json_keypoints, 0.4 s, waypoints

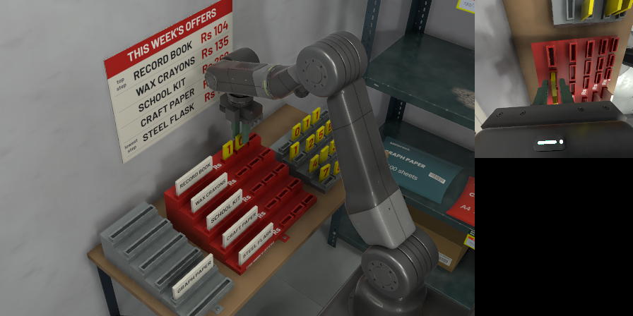R 599 -140 174, 0 0 -100, -100 2 0, 22. Base. Camera -133 760 1129, 48 -58 -67, -77 -64 0
{"arm": {"points": [599.2, -140.1, 293.7, 620.0, -140.2, 173.7, 578.2, -139.5, 173.7]}, "base": [0.0, 0.0, 0.000]}

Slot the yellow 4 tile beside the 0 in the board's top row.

{"arm": {"points": [594.9, -144.6, 321.2, 615.8, -144.7, 201.2, 574.0, -143.9, 201.2]}, "base": [0.4, -0.1, 0.000]}
